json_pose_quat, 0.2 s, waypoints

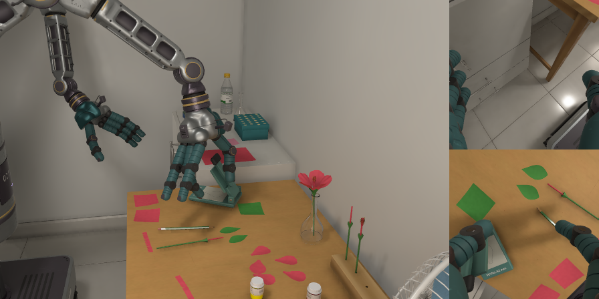R 865 -331 139, 19 -22 -96, -80 -60 -2, 110, tips 0 -71 232, 37 164 206, 0 68 234, -37 164 207. L 557 223 64, 60 -48 -64, -63 -78 -1, 202, tips 0 120 232, 37 -117 234, 0 -117 234, -37 -117 234. Camera 646 -1519 732, 19 91 -37, 98 -20 2
{"right": {"position": [0.865, -0.331, 0.139], "rotation": [0.057, 0.885, -0.443, 0.136], "gripper": 0.110, "thumb": [0.000, -0.071, 0.232], "index": [0.037, 0.164, 0.206], "middle": [0.000, 0.068, 0.234], "ring": [-0.037, 0.164, 0.207]}, "left": {"position": [0.557, 0.223, 0.064], "rotation": [0.138, 0.851, -0.305, 0.404], "gripper": 0.202, "thumb": [0.000, 0.120, 0.232], "index": [0.037, -0.117, 0.234], "middle": [0.000, -0.117, 0.234], "ring": [-0.037, -0.117, 0.234]}}

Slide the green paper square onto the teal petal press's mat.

{"right": {"position": [0.892, -0.324, 0.122], "rotation": [0.056, 0.867, -0.486, 0.094], "thumb": [0.000, -0.070, 0.232], "ring": [-0.037, 0.164, 0.206]}, "left": {"rotation": [0.139, 0.851, -0.305, 0.405]}}
